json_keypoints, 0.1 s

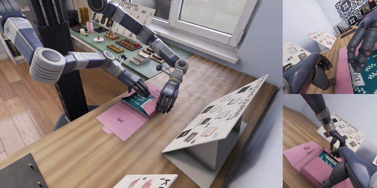R 448 163 790, 33 17 -93, 90 24 36, 96, tips 14 -16 121, 21 106 124, 4 106 125, -13 107 121, -28 105 102. L 594 160 787, 6 -44 -90, -36 83 -43, 33, tips 15 -22 124, 21 -70 125, 4 -70 125, -12 -71 122, -28 -73 109. Base. Camera 899 -300 1324, -52 56 -64, 70 71 5
{"right": {"points": [408.3, 142.8, 901.2, 395.3, 149.4, 768.7, 499.9, 177.0, 810.6], "thumb": [14.3, -16.1, 121.4], "index": [21.2, 105.7, 124.2], "middle": [4.2, 106.1, 125.4], "ring": [-12.6, 106.9, 121.2], "little": [-27.8, 104.9, 101.8]}, "left": {"points": [586.4, 212.4, 894.5, 584.3, 181.9, 775.4, 603.4, 137.6, 798.4], "thumb": [14.8, -21.6, 124.4], "index": [21.0, -70.1, 125.3], "middle": [3.7, -69.8, 125.4], "ring": [-12.3, -70.7, 121.7], "little": [-27.7, -72.6, 108.7]}, "base": [0.0, 0.0, 0.000]}

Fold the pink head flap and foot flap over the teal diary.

{"right": {"points": [404.4, 142.8, 902.1, 394.9, 150.8, 770.6, 494.6, 175.3, 811.3], "thumb": [14.3, 0.9, 126.4], "index": [21.3, 105.6, 124.2], "middle": [4.2, 106.3, 125.4], "ring": [-12.5, 106.9, 121.2], "little": [-27.7, 104.9, 101.9]}, "left": {"points": [600.5, 209.6, 891.3, 597.4, 179.9, 771.8, 616.5, 133.3, 795.9], "thumb": [22.1, -18.8, 125.0], "index": [20.6, -70.3, 124.8], "middle": [3.8, -69.9, 125.5], "little": [-27.6, -72.4, 109.6]}, "base": [0.1, 0.0, 0.000]}
